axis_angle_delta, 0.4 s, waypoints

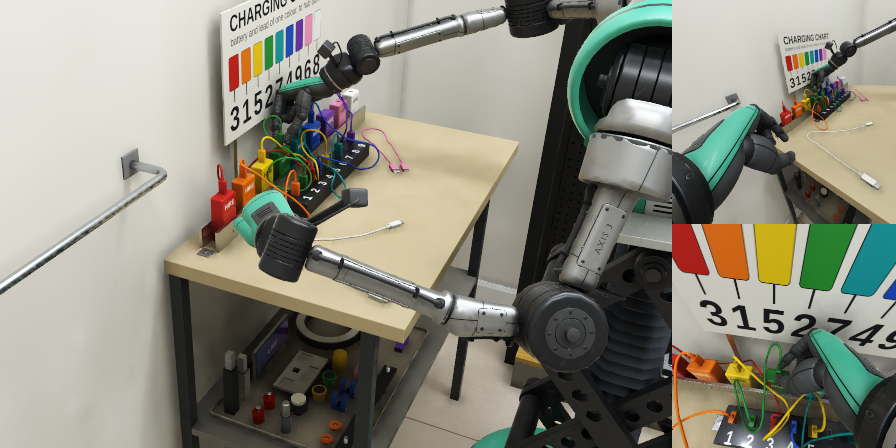R 678 -107 115, 11 51 -85, 98 -18 2, 2, tips 12 34 125, 16 57 126, 7 45 63, -10 43 56, -22 42 51. L 456 304 163, 7 -62 -78, -79 45 -42, 8, tips 15 -31 125, 15 -64 125, 6 -44 74, -10 -40 66, -21 -39 60. Base. Camera 23 1179 744, 33 -80 -50, -92 -40 4

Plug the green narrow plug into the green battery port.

right position: 0.0 0.0 -0.2; rotation: 0.22 -0.23 0.95 0.4; gripper: 0.0; thumb: 0.3 1.4 -0.4; index: 0.2 -1.4 -0.5; middle: 0.0 0.0 0.0; ring: 0.0 0.0 0.0; little: 0.0 0.0 0.0
left position: 0.0 0.0 0.0; gripper: 0.7; thumb: 0.0 -0.1 0.0; index: 0.0 0.1 0.0; middle: 0.0 0.0 0.0; ring: 0.0 0.0 -0.1; little: 0.0 0.0 0.0
base: 0.0 -0.1 0.0
